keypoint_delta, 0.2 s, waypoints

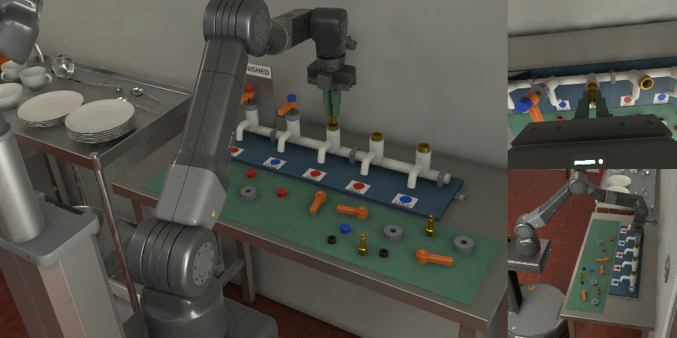R 128 751 1381, 0 100 0, 83 0 -56, 11. Base. Camera 894, -5 55 83, 100 9 0

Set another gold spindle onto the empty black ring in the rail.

R500508499509499495492499507 B500500500
